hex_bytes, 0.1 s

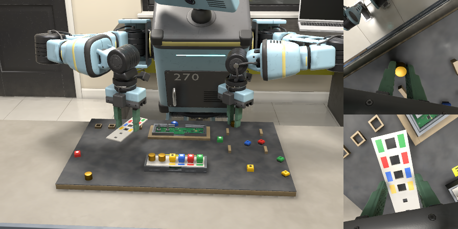R -140 564 1114, -1 100 0, 90 1 -43, 49. L 197 612 1224, 0 100 0, 66 0 -75, 19. Base. Camera 644, -1 43 90, 100 1 0

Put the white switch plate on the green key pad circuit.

8C88A67EE8048029F9A3A800800800800800800E81800800800
